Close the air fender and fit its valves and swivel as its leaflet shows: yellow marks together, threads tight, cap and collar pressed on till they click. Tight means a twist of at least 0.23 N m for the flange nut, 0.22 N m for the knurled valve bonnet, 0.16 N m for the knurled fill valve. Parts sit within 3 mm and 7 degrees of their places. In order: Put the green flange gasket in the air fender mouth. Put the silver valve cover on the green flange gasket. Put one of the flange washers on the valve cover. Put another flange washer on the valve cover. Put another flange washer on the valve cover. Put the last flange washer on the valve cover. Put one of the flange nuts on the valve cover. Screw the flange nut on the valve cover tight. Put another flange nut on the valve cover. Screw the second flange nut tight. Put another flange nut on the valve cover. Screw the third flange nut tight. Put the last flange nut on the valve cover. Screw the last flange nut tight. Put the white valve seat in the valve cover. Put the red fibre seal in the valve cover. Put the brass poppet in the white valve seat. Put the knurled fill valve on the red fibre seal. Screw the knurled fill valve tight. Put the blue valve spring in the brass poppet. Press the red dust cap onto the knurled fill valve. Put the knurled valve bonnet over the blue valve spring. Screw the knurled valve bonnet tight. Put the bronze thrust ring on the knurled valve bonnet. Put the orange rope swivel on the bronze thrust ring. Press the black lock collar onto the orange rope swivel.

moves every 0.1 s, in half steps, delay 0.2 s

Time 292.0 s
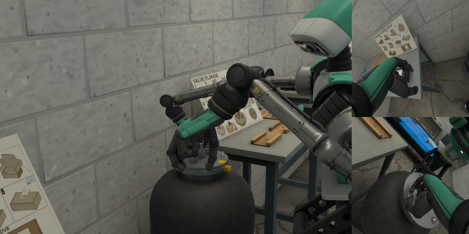C515 R514633632501600502591500458005t516533606i518560608m506545563r490542556l478542551e568567629 L509583464501600501599499485044t515483625i524424625m506423625r490460566l478461560e589577411

R501502504500614502500
R501500504500614500500
R501500504498614500500
R501500504500614502500
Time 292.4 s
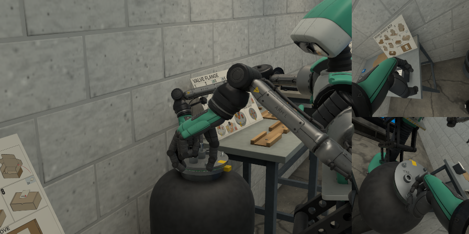C515 R514633632501600502533501405005t516533606i518561608m506545563r490542556l478542551e579567641 L510583464501600501599499485044t515483625i524424625m506423625r490460566l478461560e589578411

R501500504500610502500
R502500502498574502500
R502500502498532502500
hold
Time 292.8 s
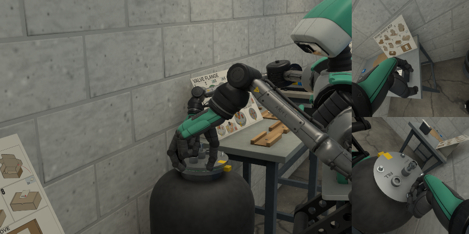C515 R514633633502600501458501409005t516534606i518561608m506545563r490542556l478542551e598565655 L510583464501600501599499485044t515483625i524424625m506423625r490460566l478461560e588578411

hold
R500500502500494502500t502505498i501495497r500501500
R500498500500486502500t501502499i501498499
R500498500500468500500t500499500i500501500r500499500
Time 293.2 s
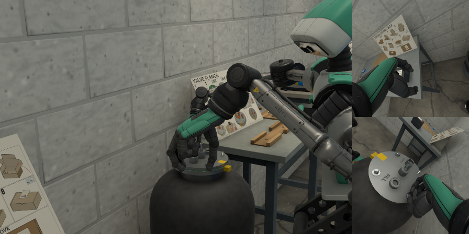C515 R514633633502600500452501412004t517534606i518562608m506545563r490542556l478542551e602565656 L510583464501600501599499485044t515483625i524424625m506423625r490460566l478461560e588578411

R500496500500450500500t499498500r500499500
R500496500500424500500t499497500i499502500
R500496498500402500500t499497500i499503500
R500494498500392500500t500496500i500504499
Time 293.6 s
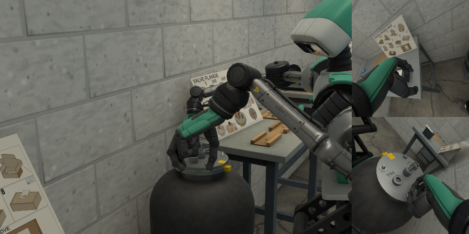C515 R514633633501600500478500402006t517533606i518563609m506545563r490542556l478542551e597566654 L510583464501600501599499485044t515483625i524424625m506423625r490460566l478461560e588578411

R500494498500390500500m500499505r500499502l500499503
R500496498500390498500t501497501m500499506r500499506
R500498498502390498500m500500506r500499505l501498506
R500498498502390498500t501499500m500500506l500499503
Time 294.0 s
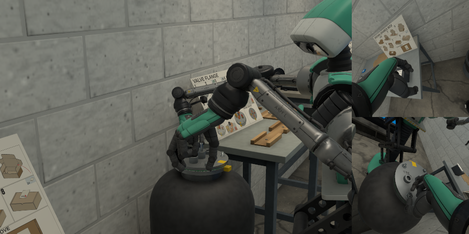C515 R514632633500600500552500414012t516529606i518567608m506544565r490541557l478541552e580568642 L510583464501600501599499485044t515483625i524424625m506423625r490460566l478461560e588578411

R502498500502390500500i500499500m500500505r500500505
R502498500502390500500m500499504l500500502
R502498500502390500500r500500504
R500498500502390498500m500500501e506464509
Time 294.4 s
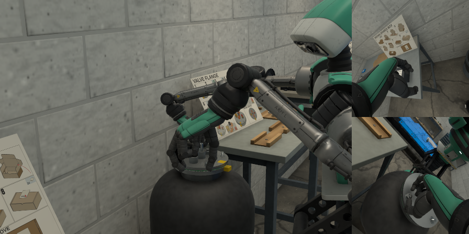C515 R514632633499600500597501476013t517528606i518567608m506544573r490540563l478540556e569567630 L510583464501600501599499485044t515483625i524424625m506423625r490460566l478461560e588577411

R500500502502390500500l501500502
R500500502500390500500
R502500500500390500500
R502500500500390500500
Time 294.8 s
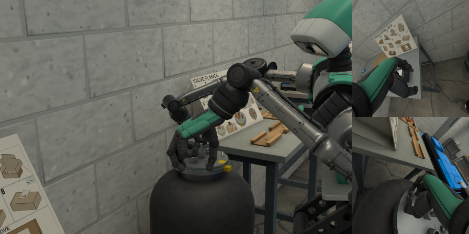C515 R514632633499600501586501552012t517528606i518566608m506543574r490540566l479540558e571561632 L510583464501600501599499485044t515483625i524424625m506423625r490460566l478461560e588578411

R502502500500392500500
R500504500500392500500e551468543
R500506500500392500500
R500508500500392500500
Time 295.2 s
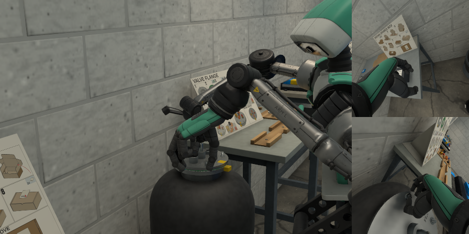C515 R514632633499600500524500597012t517528606i518566608m506544574r490540566l479540559e579554641 L510583464501600501599499485044t515483625i524424625m506423625r490460566l478461560e588578411

R502508500500398500500e577512554
R502504500500434502500
hold
hold
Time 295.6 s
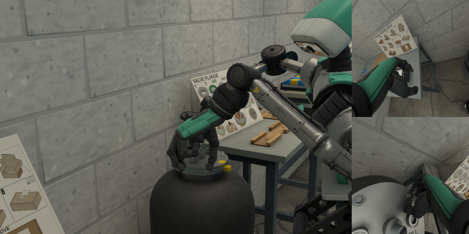C515 R515634633500600500452500588012t517528606i518566608m506544574r490540566l479540559e592551650 L510583464501600501599499485044t515483625i524424625m506423625r490460566l478461560e588578411

R500500500500500500500
hold
hold
Rt500502500i500497500
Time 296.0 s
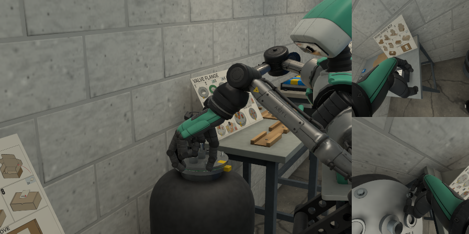C515 R514634633499600500448500585012t518528606i518566608m506544574r490540566l479540559e595552652 L510583464501600501599499485044t515483625i524424625m506423625r490460566l478461560e588578411

R500500500t499505500i500495500
Rt500504500
Rt500503500i501495500
Rt500502500i500495500
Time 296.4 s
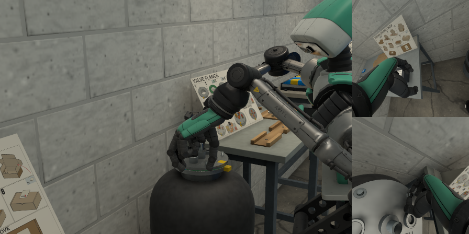C515 R515634633499600500448500585008t517530606i518563608m506544574r490540566l479540559e596552652 L510583464501600501599499485044t515483625i524424625m506423625r490460566l478461560e588578411

Rt500497500i500497500
Rt501507496i502492495m500500499r500500499l500500499
Rt502517491i504483489m500500497r500500497l500500497
R500500498500504500500t503524486i505478483
R500500500500520500500m500500497r500500497
R500502500498538500500t503525485i506475482m500500497r500500497l501501498
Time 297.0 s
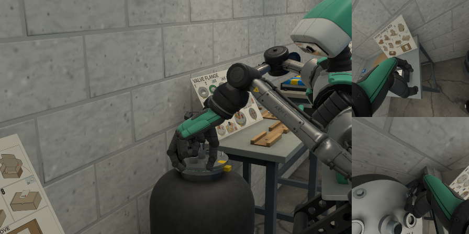C515 R514634633499600500448500585005t518532605i518560608m506544573r490540565l479540558e596552652 L510583464501600501599499485044t515483625i524424625m506423625r490460566l478461560e588578411

R498502500500546500500m500500497l501501498
R498502500500548500500i506475481m500500497r500500497l501501498
R498502500500550500500m500500497r500500497l500500498
R498502502500550500500
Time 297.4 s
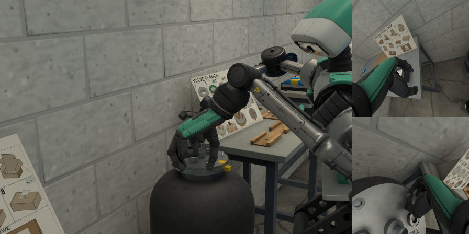C515 R515634633499600499467500595004t518533606i518561609m506544569r490540561l479540555e591553650 L510583464501600501599499485044t515483625i524424625m506423625r490460566l478461560e588578411

R498502502500550498500m500500497r500501497l500500498
R500502502500546498500
R500504502500530500500
R500504502500514500500m500501498r500501499l500501499
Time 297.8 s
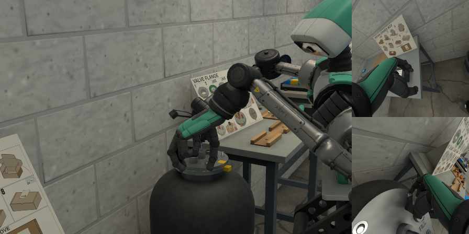C515 R515633633499600500501500600004t517533606i518561609m506544566r490540558l479541553e584555645 L510583464501600501599499485044t515483625i524424625m506423625r490460566l478461560e588578411

hold
hold
R500504502500508500500r499501499
R500504502500516500500
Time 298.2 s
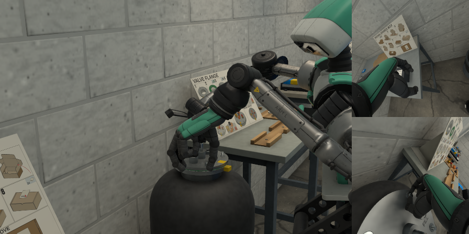C515 R514633632499600500514500599005t516533606i518561609m506545563r490542557l478541551e582555644 L510583464501600501599499485044t515483625i524424625m506423625r490460566l478461560e588578411

R500504502500520500500
R500504502500522498500
R500502502500522498500
R499502504500520500500
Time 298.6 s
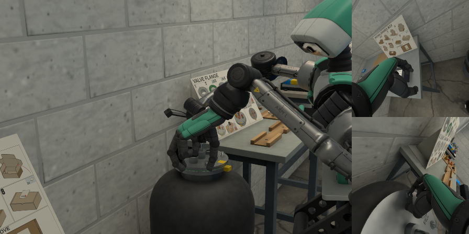C515 R515633632498600500522500597004t517533606i518561609m506545563r490542556l478542551e581556643 L510583464501600501599499485044t515483625i524424625m506423625r490460566l478461560e588578411

R499502504500520500500
R499502504500522500500
R499502504500522500500
R499502504500520500500
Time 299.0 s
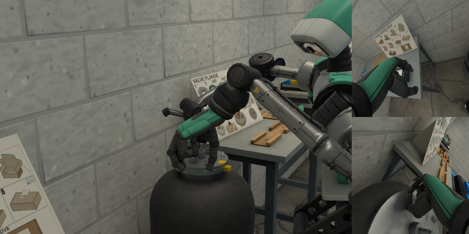C515 R515633632499600500536500593004t517533606i518561609m506545563r490542556l478542551e579557641 L510583464501600501599499485044t515483625i524424625m506423625r490460566l478461560e588578411

R499502504500520500500
R499502504500520500500
R499502504500522500500
R499504504500522500500
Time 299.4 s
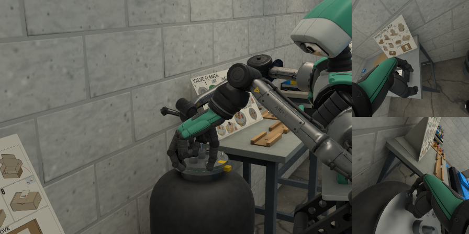C515 R515633632499600500549500587005t516533606i518561609m506545563r490542556l478542551e577559639 L510583464501600501599499485044t515483625i524424625m506423625r490460566l478461560e588578411

R499504504500522500500
R499502504500520500500
R501502504500520498500
R501504504500522498500
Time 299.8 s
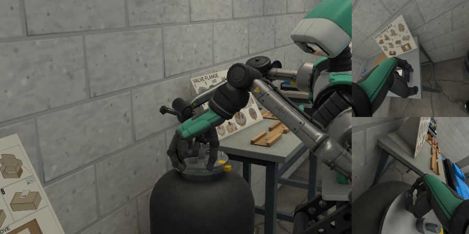C515 R514633632499600501560500580005t515533606i518561609m506545563r490542556l478542551e575560638 L510583464501600501599499485044t515483625i524424625m506423625r490460566l478461560e588578411

R502504502500522500500
R502504502500522500500
R502504502500522500500e490496488
R502504502500520500500
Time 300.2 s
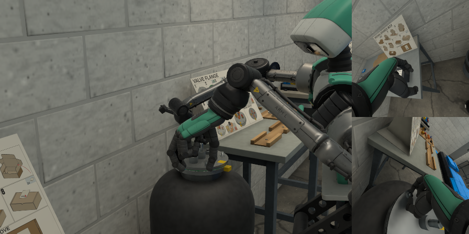C515 R514633632499600501571500571005t515533606i518561609m506545563r490542556l478542551e574561636 L510583464501600501599499485044t515483625i524424625m506423625r490460566l478461560e588578411

R502504502500514500500
Rt508525483r500501500
hold
hold
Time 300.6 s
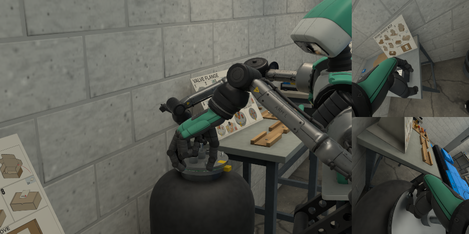C515 R514633632499600501579500562005t514533607i518561609m506545563r490542556l478542551e572561634 L510583464501600501599499485044t515483625i524424625m506423625r490460566l478461560e588577411

R501504504500508500500
R501504504500514500500
R501504504500516498500
R501504504500516498500
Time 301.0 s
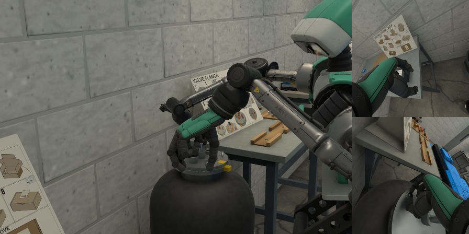C515 R514633632499600501580500560005t514533607i518561609m506545563r490543556l478542551e572561634 L510583464501600501599499485044t515483625i524424625m506423625r490460566l478461560e589577411

hold
hold
R501504504500508500500
R501504504500514500500
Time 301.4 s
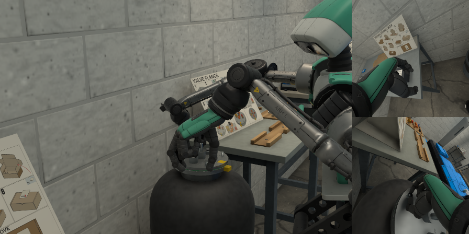C515 R514633632500600501585500553005t514533607i518561609m506545563r490543556l478542551e571562633 L510583463501600501599499485044t515483625i524424625m506423625r490460566l478461560e589577411

R501504504500518500500
R501504504500516500500e495498493
hold
hold
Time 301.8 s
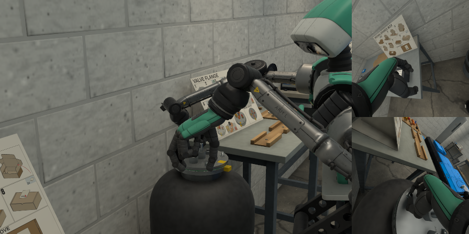C515 R514633632500600501588500547005t514533607i518561609m506545563r490543556l478542551e571562632 L510583464501600501599499485044t515483625i524424625m506423625r490460566l478461560e588577411

R501504506498504500500t509525483
hold
R501504504500502500500
hold
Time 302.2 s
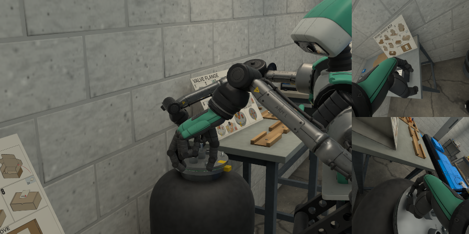C515 R514633632500600501590500544005t514533607i518561609m506545563r490543556l478542551e570562632 L510583463501600501599499485044t515483625i524424625m506423625r490460566l478461560e589577411

hold
R499504506500508500500
R499504506500514500500
R499504506500516500500
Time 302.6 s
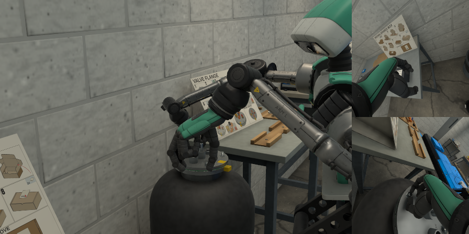C515 R514633632500600501590500544005t515533607i518561609m506545563r490543556l478542551e570562632 L510583463501600501599499485044t515483625i524424625m506423625r490460566l478461560e589577411

R501504506500516500500t510526482
hold
hold
hold
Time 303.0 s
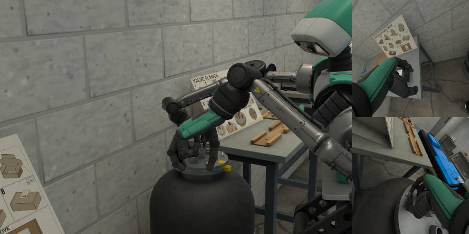C515 R514633632500600501593500536005t514533607i518561609m506545563r490543556l478542551e570563631 L510583463501600501599499485044t515483625i524424625m506423625r490460566l478461560e589577411

R498504508500508500500
R498504508500514500500
R498504508500516500500
R498504508500516500500
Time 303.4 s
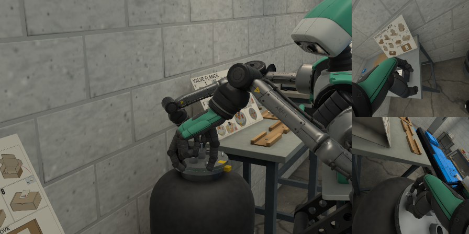C515 R514633632500600501595500532005t515533607i518561609m506545563r490543556l478542551e569563631 L510583463501600501599499485044t515483625i524424625m506423625r490460566l478461560e589577411

hold
R500504510
Ri506475482
hold
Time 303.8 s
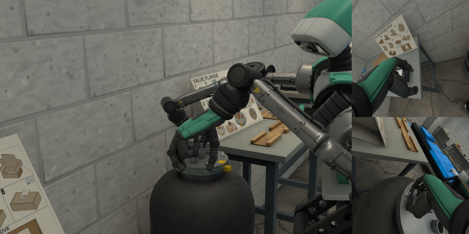C515 R514633631500600501597500524005t515533607i518560609m506545563r490543556l478542551e569564630 L510583463501600501599499485044t515483625i524424625m506423625r490460566l478461560e589577411

R500504510500504500500
R500504510500508500500
R498504510500514500500
R498504510500516500500
R500504510500514500500
R500504512500510500500
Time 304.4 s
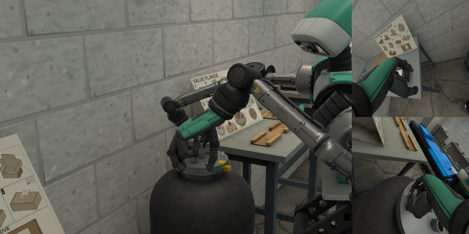C515 R514633631500600501598500520005t515533607i518560609m506545563r490543556l478542551e569564629 L510583463501600501599499485044t515483625i524424625m506423625r490460566l478461560e589577411

hold
hold
Rt507521488i504481488
R500504512502498500500t503508497i501493497
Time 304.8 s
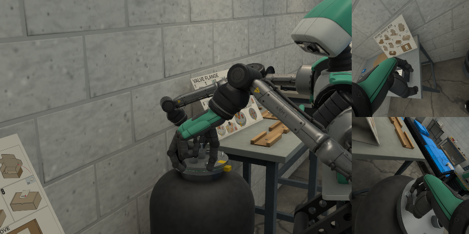C515 R514633631500600501599500514004t516533607i518560609m506545563r490543556l478542551e568565629 L510583463501600501599499485044t515483625i524424625m506423625r490460566l478461560e589577411

R500504512502492500500t500499500i500501500
R500504512500486500500t500498500
R500504512498474500500t500497500i500502500
R500502508498460500500t501497500i500502500
R501500504500436502500t501494501i499506499m500500502r500499501l500499501
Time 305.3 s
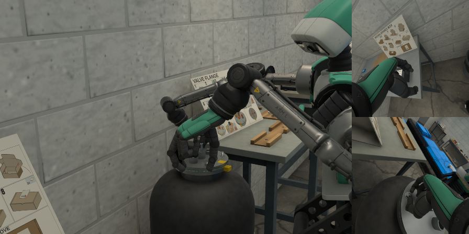C515 R514633632500600502598500519006t515532607i518561609m506545563r490543556l478542551e569564629 L510583463501600501599499485044t515483625i524424625m506423625r490460566l478461560e589577411

R502498500500416502500t501494501m500499506r500500503l500500503
R502496498500406500500t501496499r500499504l500499503
R500496500500404500500t501501499i500501500m500500506r500499503l501497504e530460533
R500498502500404500500m500500506r500497504l501498505
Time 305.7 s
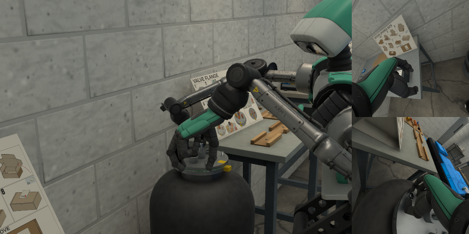C515 R514634633499600501581500558014t516526608i517566608m506544565r490542557l478541552e572560634 L510583464501600501599499485044t515483625i524424625m506423625r490460566l478461560e589577411

R500500502500406500500i500499500r500498504l500500503
R502502500500406500500m500500503l500501503
R502502500500412502500r500500502l500500502
R502502500500442502500m500500501r500500502
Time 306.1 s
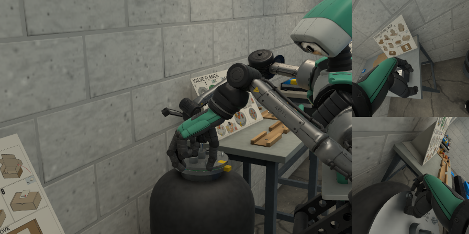C515 R514633633499600500526500597014t517527607i517567608m506544573r490540563l478539558e579553641 L510583464501600501599499485044t515483625i524424625m506423625r490460566l478461560e589577411

hold
R498500500
hold
hold
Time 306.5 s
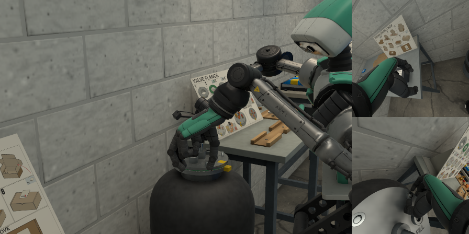C515 R515634633498600500483500599013t517527607i517567608m506544574r490540565l478539559e587551647 L510583464501600501599499485044t515483625i524424625m506423625r490460566l478461560e589577411

hold
Rt501505500i501495500
hold
Ri501495500
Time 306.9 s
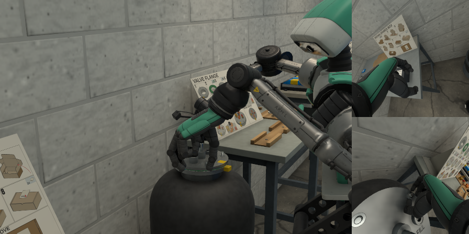C515 R514634633498600500484500599013t517527607i517567608m506544574r490540565l478539559e587551647 L510583464501600501599499485044t515483625i524424625m506423625r490460566l478461560e589577411

Rt500499500i500495500
Rt500497500i500495500
Rt500498499i500499499
Rt501509495i502491494m500500499r500501499l501500499
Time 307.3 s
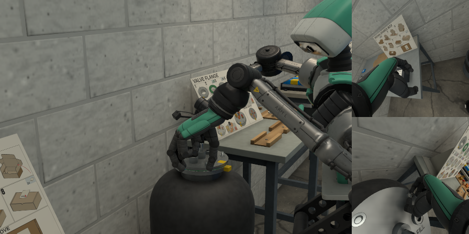C515 R514634633498600500484500599007t517530607i518561609m506544574r490540565l478539559e587551647 L510583464501600501599499485044t515483625i524424625m506423625r490460566l478461560e589577411

Rt502520490i504483488m500500497r500501498l501500497
Rt503525486i505477483r500500497
Rm500500497r500500497
Rt504525485i506475482m500500497r500500497l501501497
Rm500500497r500500497
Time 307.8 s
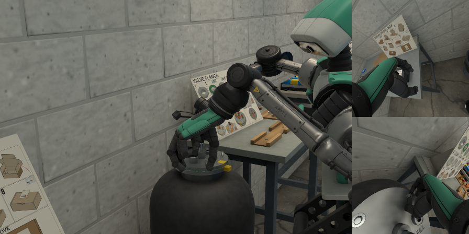C515 R514634633498600500484500599005t517531606i518560608m506544572r490540563l479539557e587551647 L510583464501600501599499485044t515483625i524424625m506423625r490460566l478461560e589577411

Ri505475480m500500497
Ri506474480m500500497r500501497l500500498
hold
R500502500500506498500m500500497r500501497l500500498
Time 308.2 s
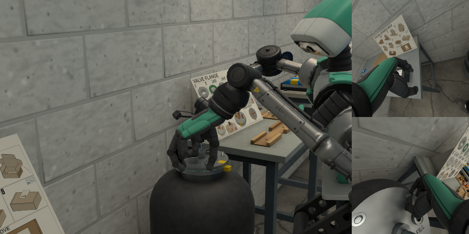C515 R514634633498600500483500599005t517532607i518560609m507544568r490540560l479540554e587551647 L510583464501600501599499485044t515483625i524424625m506423625r490460566l478461560e589577411

R500502500500518498500
R500502500500528500500
R500502500500530500500m500501498r499501499l500501499
R502502500500524500500
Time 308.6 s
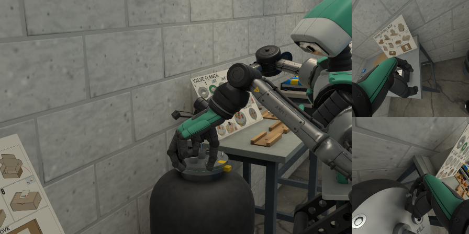C515 R514634633499600500488500599005t517532607i518560609m507544565r490541557l479540552e586551646 L510583464501600501599499485044t515483625i524424625m506423625r490460566l478461560e589577411

R502502500500514500500
Rt506524483r500502499l500501499
hold
hold
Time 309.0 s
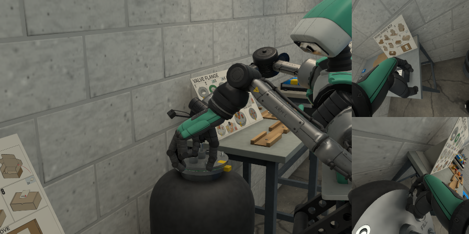C515 R514633633498600500503500600005t515532607i519561609m507545563r490542556l478541551e583552644 L510583464501600501599499485044t515483625i524424625m506423625r490460566l478461560e589577411

R502502500500508498500
R502502500500514498500
R502502500500516500500
R502502500500516500500
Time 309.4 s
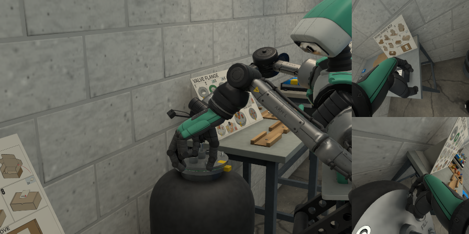C515 R514633633498600500505500600005t515532607i519561609m507545563r490543556l478542551e583552644 L510583464501600501599499485044t515483625i524424625m506423625r490460566l478461560e589577411

hold
hold
hold
R504502503500508500500
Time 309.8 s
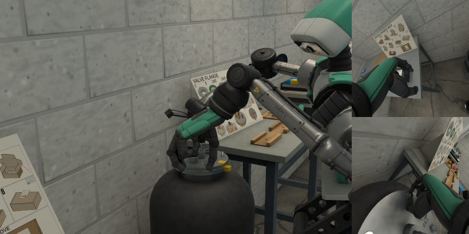C515 R514633633499600500513500599005t514533607i519561610m507545563r490543556l478542551e581553643 L510583464501600501599499485044t515483625i524424625m506423625r490460566l478461560e589577411

R504502503500514500500
R504504501500518500500
R504504501500516500500t509525483i506474479
R504504501498512500500
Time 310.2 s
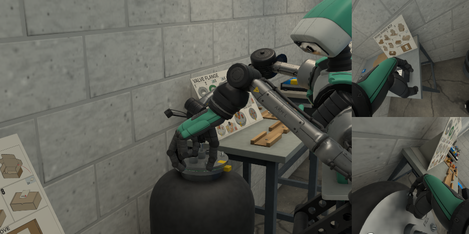C515 R514633633498600500517500599005t514532607i519561610m507545563r490543556l478542551e581553642 L510583464501600501599499485044t515483625i524424625m506423625r490460566l478461560e589577411

hold
hold
R504504501500508498500
R504504501500514498500
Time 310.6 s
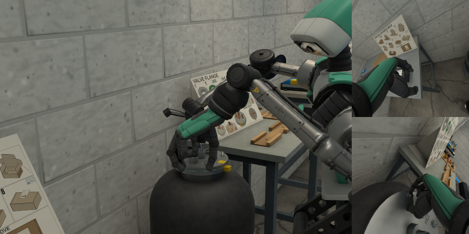C515 R514633633498600500524500597005t513532607i519561610m507545563r490543556l478542551e580554641 L510583464501600501599499485044t515483625i524424625m506423625r490460566l478461560e589577411

R504504501500518498500
R504504501500516500500
R504504501500512500500
hold
